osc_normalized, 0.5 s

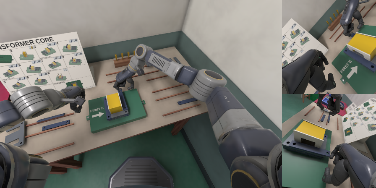R 511 92 46, -20 -2 -98, -10 100 0, 17, tips 17 25 106, 17 69 108, 6 44 74, -10 40 66, -21 40 59. L 382 271 113, 1 0 -100, -100 0 -1, 17, tips 17 -25 106, 17 -70 108, 6 -43 74, -10 -41 66, -22 -39 59. Base. Head 0 55. Camera 105 1 593, 57 0 -82, 0 -100 0

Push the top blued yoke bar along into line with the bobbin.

[-0.088, -0.033, 0.004, 0.000, 0.000, 0.000, 0.65, 0.000, 0.000, 0.000, 0.000, 0.000, 0.000, 0.000, 0.000, 0.000, 0.000, 0.000, 0.000, 0.000, 0.000, 0.000, 0.000, 0.000, 0.000, 0.000, 0.000, 0.000, 0.66, 0.000, 0.000, 0.000, 0.000, 0.000, 0.000, 0.000, 0.000, 0.000, 0.000, 0.000, 0.000, 0.000, 0.000, 0.000, 0.000, 0.000, 0.000, 0.000, 0.000]
